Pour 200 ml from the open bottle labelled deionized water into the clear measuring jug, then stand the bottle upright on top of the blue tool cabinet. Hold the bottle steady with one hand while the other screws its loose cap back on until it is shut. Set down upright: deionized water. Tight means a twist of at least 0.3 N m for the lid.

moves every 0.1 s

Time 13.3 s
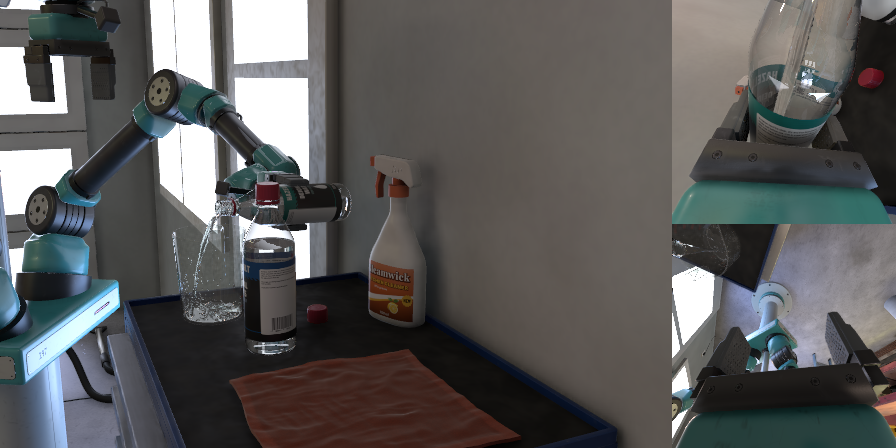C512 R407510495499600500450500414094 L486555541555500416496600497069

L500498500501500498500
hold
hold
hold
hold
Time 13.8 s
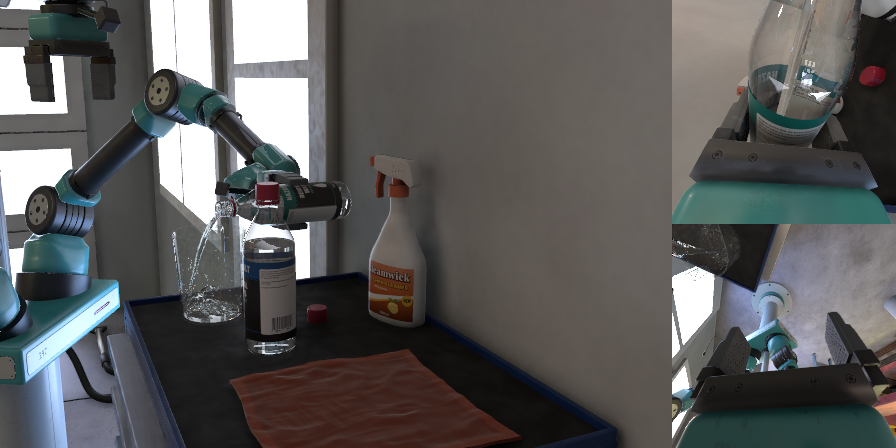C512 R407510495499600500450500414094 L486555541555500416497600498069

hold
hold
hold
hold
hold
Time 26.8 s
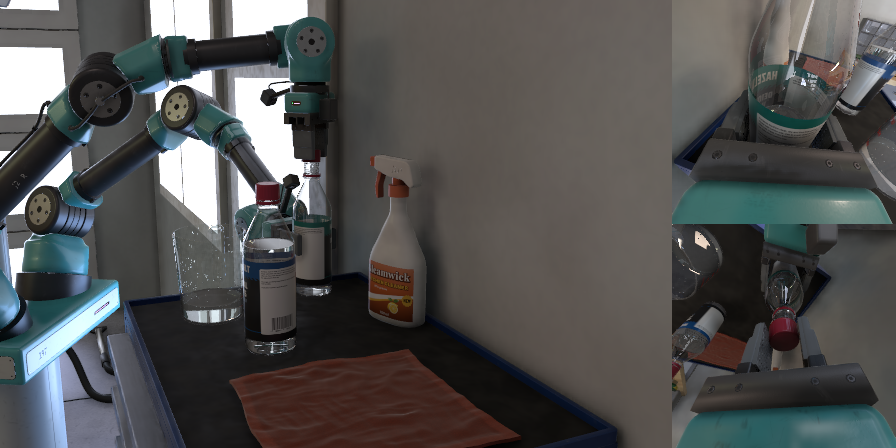C512 R490538552500600500547500588034 L494574551563500422422500437068

R500511500
R500509500
R500506500
R500504500
hold
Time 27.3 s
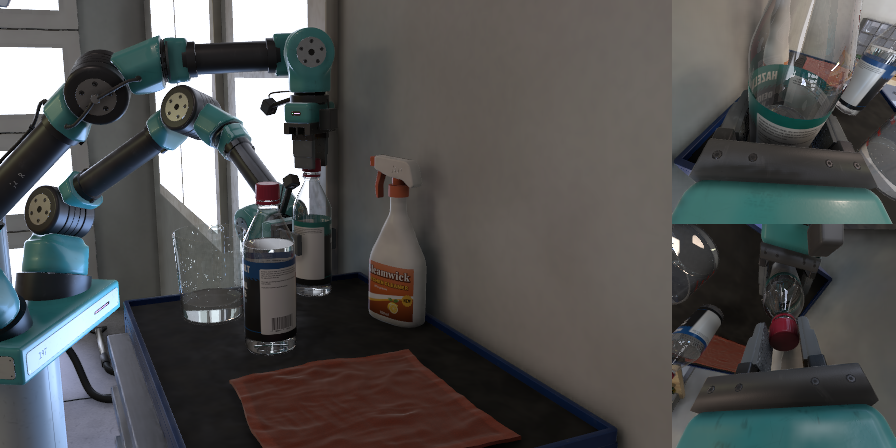C512 R490541552500600501547499588033 L494574551563500422422500437068

hold
R500503501499510501500
R500503501499522501500
R500503500500535501500
R500503500500545501500
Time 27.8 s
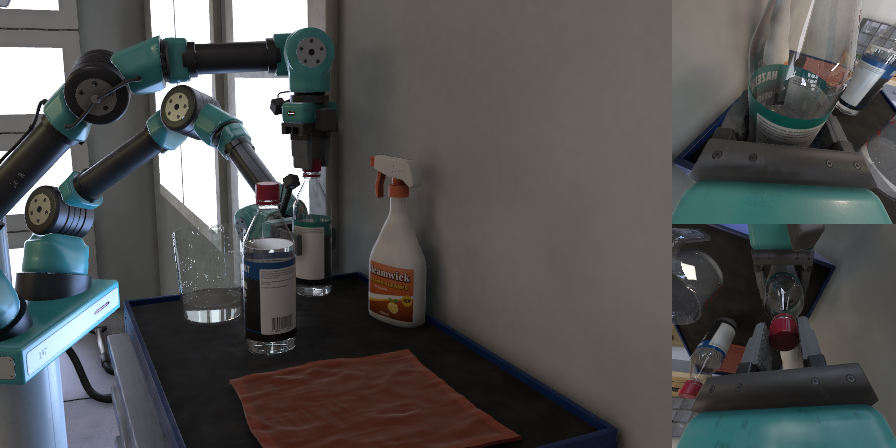C512 R490541552501600501571499570033 L494574551563500422422500437068

R500503500500550501500
R500502501500551501500
R500502501500551501500
R500502501500551501500
R500502500501550501500
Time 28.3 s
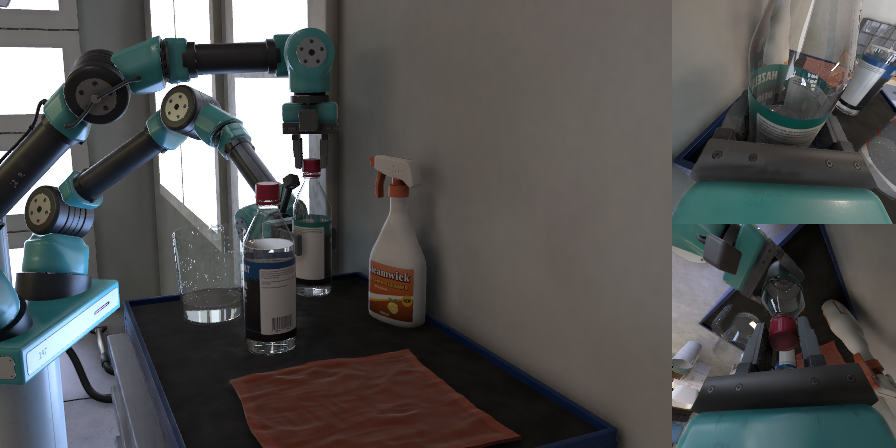C512 R490542553501600499600499494033 L494574551563500422422500437068

R499502500501550501500
R499502501501551501500
R500502501501550501500
R500502501502551501500
R499501501502550500500
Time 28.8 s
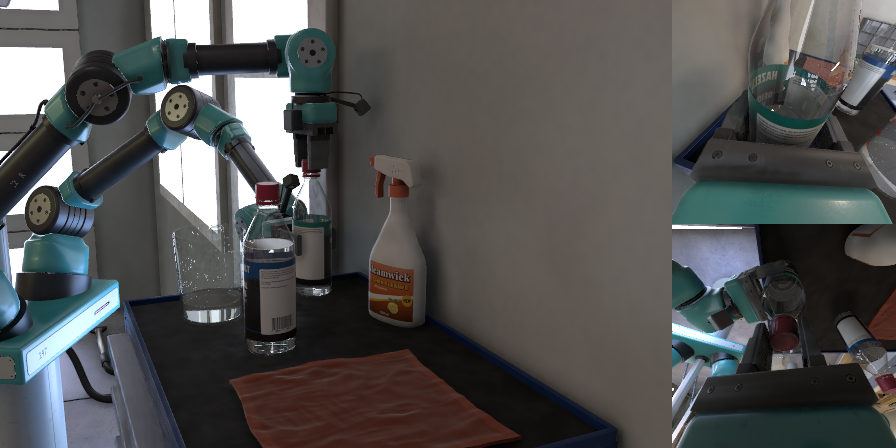C512 R490542552500600499546499411033 L494574551563500422422500437068

R499501501502550500500
R500501501502551500500
R500501501502551500500
R500501501502550499500
R500501501502551499500
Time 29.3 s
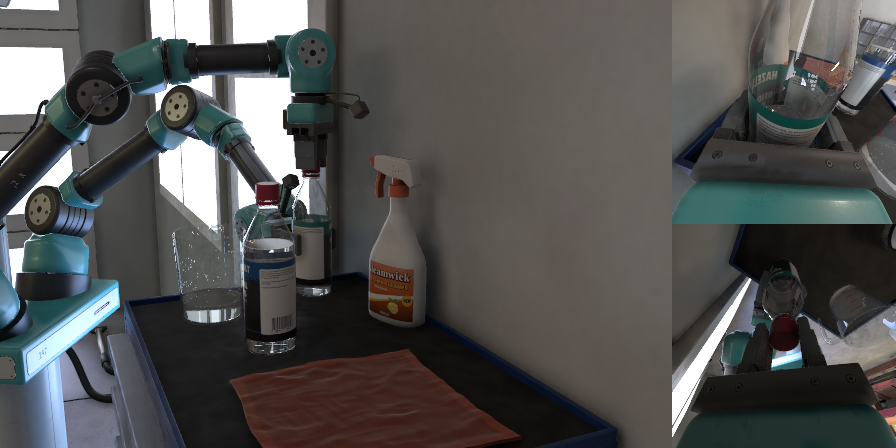C512 R490542552499600499455499411033 L493574551563500422422501437068

R501501501502550499500
R501501501501550499500
R500501501501550499500
R500500501501549498500
R501500501501550498500
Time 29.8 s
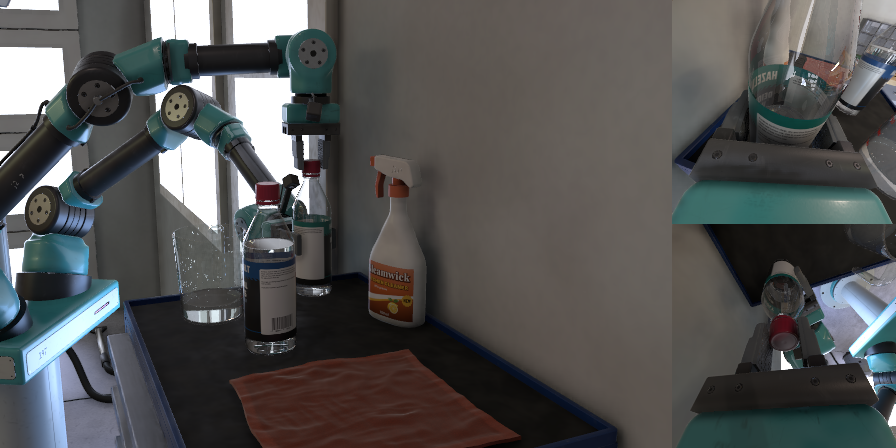C512 R489542552499600499401499483033 L494574551563499422422500437068

R501500501501550499500
R501500501501549499500
R500500500500543498500
R500500500500535498500
R501500500500528499500
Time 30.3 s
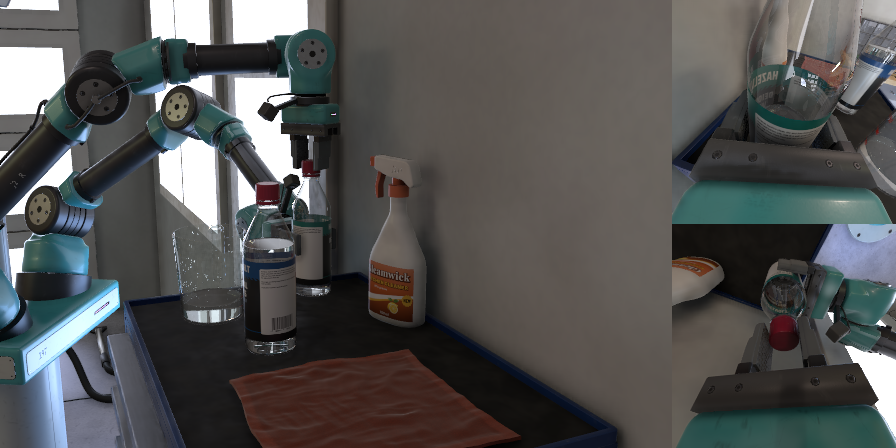C512 R489542553500600500419500559034 L493574551561500421421500439069

R501500500500522500500
R501500500500513500500
hold
hold
L500500500500497499505
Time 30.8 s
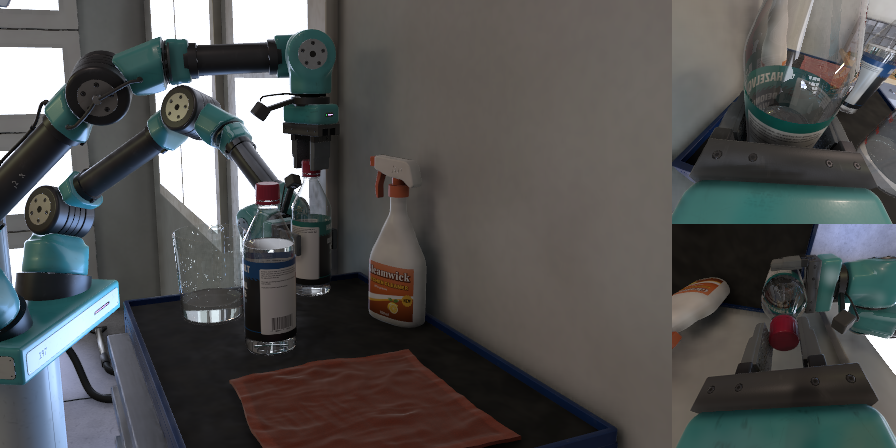C512 R490542553499600501431499572033 L494574551561500421421500439071

R500500499499503499500
L500500501500497500505
L500500501
L500500501500497500505
hold
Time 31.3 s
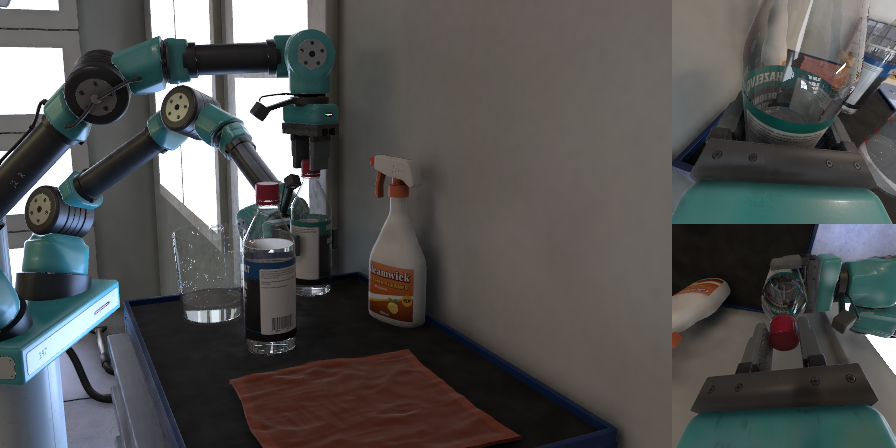C512 R489542553500600500431499573033 L494574551561500421421500439074

R501500499499503500531 L500501501500497500518
hold
hold
hold
hold
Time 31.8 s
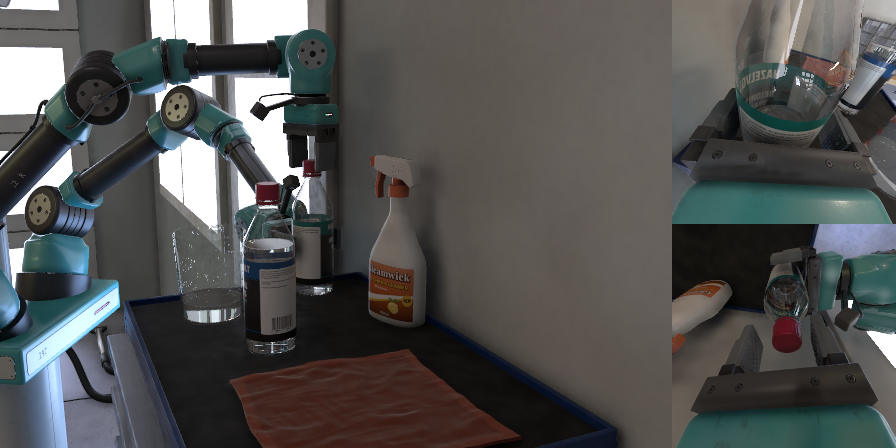C512 R490542552500600500433500574064 L494575551563500422422500437092

L500499500500500500500
R500499500
R500496500
R500492500
R498485501 L498499503
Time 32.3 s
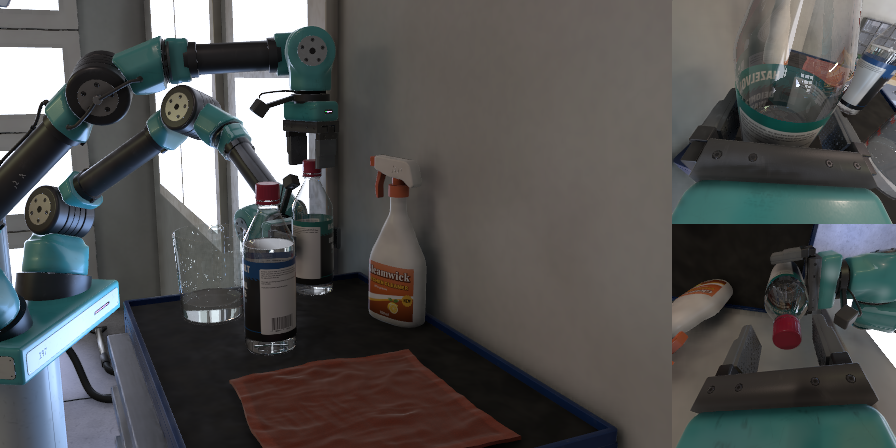C512 R490540552500600500433500574064 L494575551563500422422500437092

R494478501 L494499507
R487472501 L489497514
R480469502 L484496520
R475472504 L480495525
R473478503 L477495528
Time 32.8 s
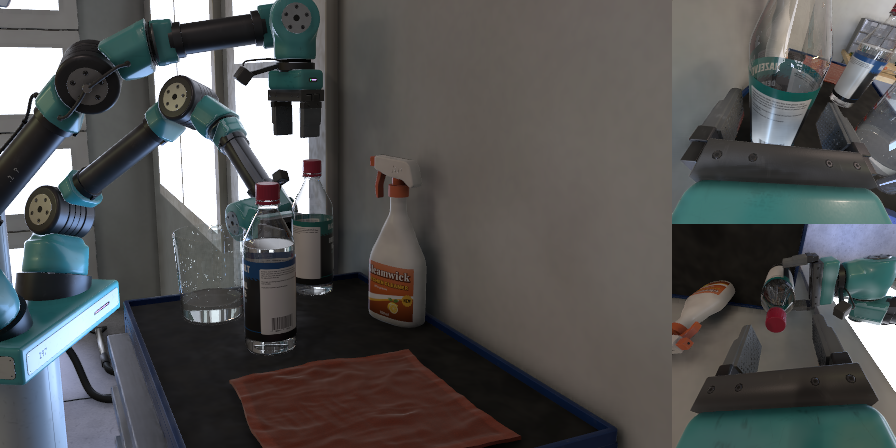C512 R481526554500600499433500574064 L487573560563500422422500437092

R479487502 L479495525
R486493502 L482495522
R494497501 L488497515
L492498510
L496500504
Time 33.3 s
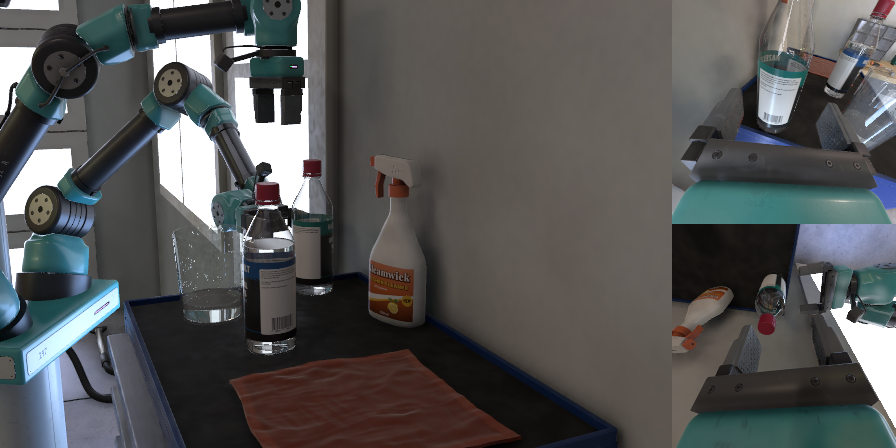C512 R475522554500600499433500574064 L478571570563500422422500437092

R500500500 L499499501
hold
hold
hold
hold
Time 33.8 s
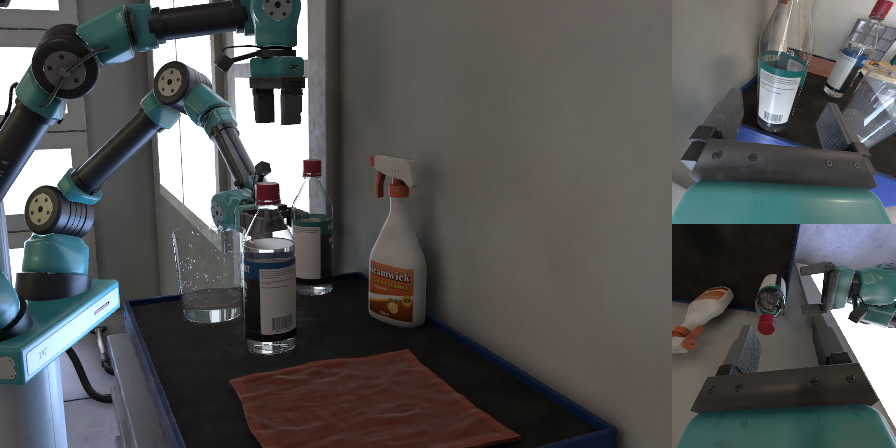C512 R475522555500600499433500574064 L478571571563500422422500437092

hold
hold
hold
hold
hold
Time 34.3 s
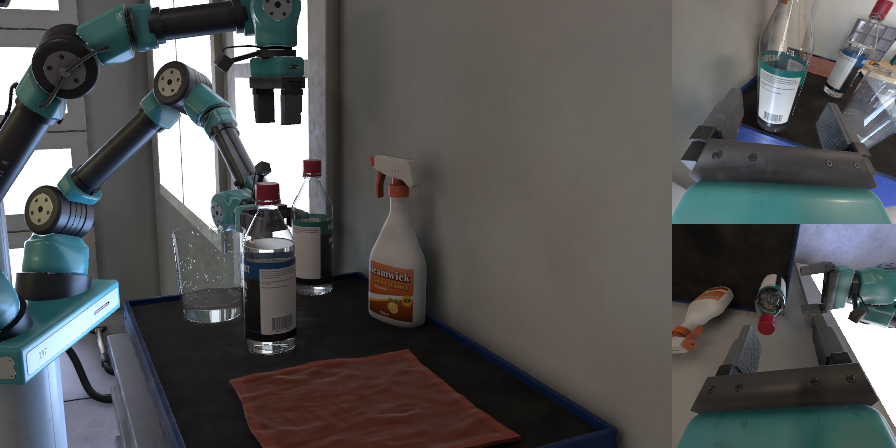C512 R475522554500600499433500574064 L478571570563500422422500437092

hold
hold
hold
hold
hold
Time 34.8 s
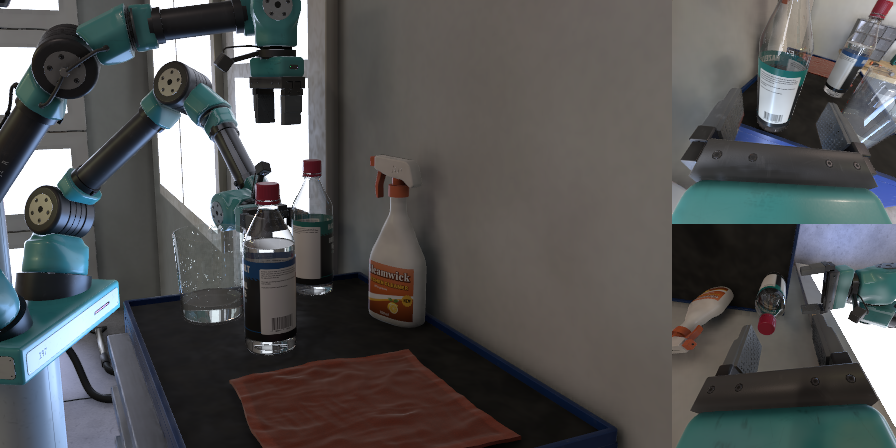C512 R475522554500600499433500574064 L478571570563500422422500437092

done
